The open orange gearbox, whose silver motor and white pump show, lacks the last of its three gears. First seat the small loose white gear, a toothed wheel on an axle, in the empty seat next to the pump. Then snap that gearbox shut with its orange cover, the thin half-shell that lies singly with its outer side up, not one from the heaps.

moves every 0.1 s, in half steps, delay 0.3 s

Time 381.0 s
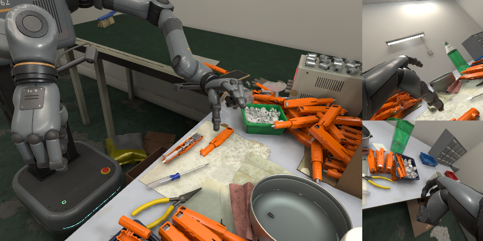C535 R448578330500600500518500402010t517528607i526564609m506544575r487540566e354507340 L532584376527553420468584545073t533514621i529390621m506460565r487462559e480549504

Lt493500500m500498505
Li500499500m500499503r500499502
hold
hold
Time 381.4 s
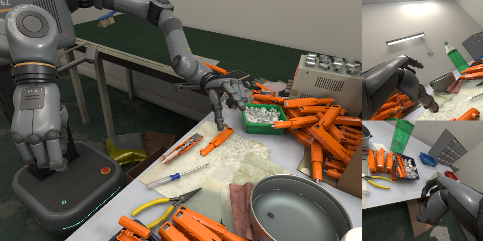C535 R447578330500600500518500402010t517528607i526564609m506544575r487540566e354507340 L532584376527553420468584545070t519513622i529396624m506457573r487461565e480549504

L497500501510494508500t500494502i499512502e510458495
L495500503522486516500t500488502
L494498504528484518500t500486502i499511501
Re502500501 L491504501528486518500t500488500i499509499e508394465
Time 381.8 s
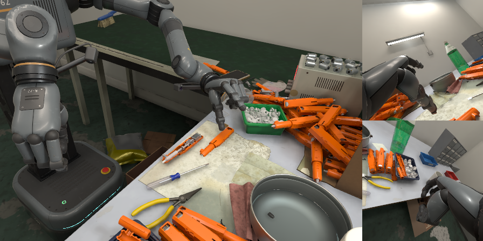C535 R448578330500600500518500402010t517528607i526564609m506544575r487540566e354507340 L532584376527554420467583545071t517513622i529395624m506457575r487460567e481546503

L487506496522490516500t500491499i499510499e498386436
L496504501517490512500t500491500i499510500e483374420
L503500505512492508500t500488500i499512500e469386416
L501500504510494508500t500493500i500503500e458406406
